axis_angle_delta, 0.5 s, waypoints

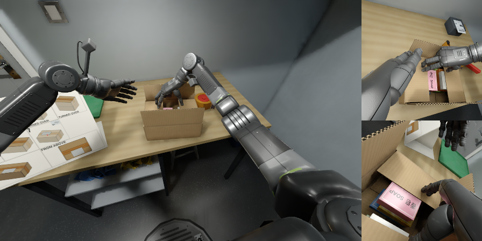R 613 -138 114, 0 0 -100, 18 98 0, 96, tips 15 -12 123, 24 106 124, 6 107 125, -10 40 66, -22 39 60. L 532 0 238, -28 -79 -54, -91 5 41, 30, tips 56 -104 74, 27 -144 97, 4 -154 102, -18 -145 97, -40 -123 85. Base. Head -17 43. Camera 97 -25 549, 66 -22 -72, -30 -95 2

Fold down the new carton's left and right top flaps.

right position: 0.0 -0.1 -0.3; rotation: -0.17 0.54 0.82 0.8; thumb: -0.1 0.3 0.0; index: 0.0 0.1 0.0; middle: -0.1 0.1 0.0; ring: 0.0 0.0 0.0; little: 0.0 0.0 0.0
left position: -1.5 0.7 -1.4; rotation: 0.49 -0.79 -0.36 22.8; gripper: 3.0; index: 0.0 0.0 0.0; middle: 0.0 0.0 0.1; ring: -0.1 0.0 -0.1; little: 0.0 0.0 0.0
base: 0.0 -0.1 0.0
head: 0.9 0.0
